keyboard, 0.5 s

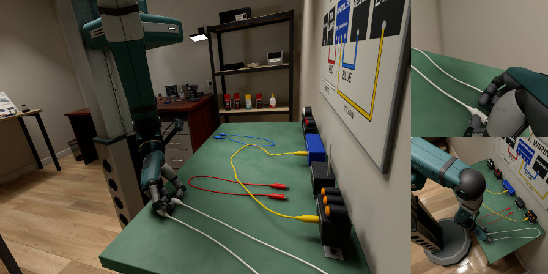R -99 296 401, 53 82 -23, -36 -3 -93, 10, tips 18 29 107, 18 64 107, 5 43 74. Base. Camera 298, -4 33 94, 99 12 0

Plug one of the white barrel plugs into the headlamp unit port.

> a5 f1 s3 i3 q13 j15 x3 index 0 0 1 middle 0 -1 0 B 0 0 -0.1
